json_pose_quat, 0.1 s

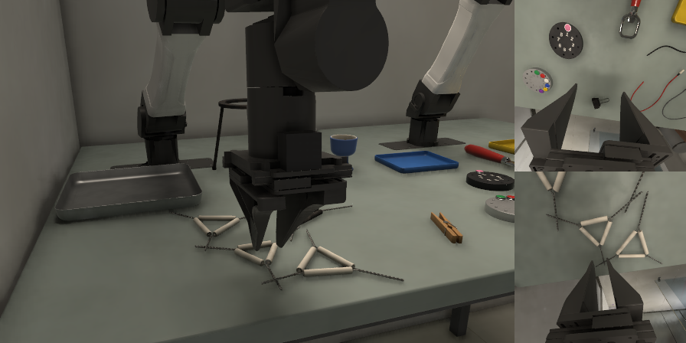R 499 -230 42, 10 -2 -99, 0 100 -2, 22. L 398 295 109, -6 0 -100, -1 100 1, 75. Camera 852 -345 223, -92 27 -29, 29 96 -1
{"right": {"position": [0.499, -0.230, 0.042], "rotation": [0.050, 0.000, 0.999, -0.009], "gripper": 0.022}, "left": {"position": [0.398, 0.295, 0.109], "rotation": [0.030, 0.007, -1.000, -0.002], "gripper": 0.075}}

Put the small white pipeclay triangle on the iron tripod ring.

{"right": {"position": [0.498, -0.229, 0.028], "rotation": [0.045, 0.004, 0.999, -0.006]}}
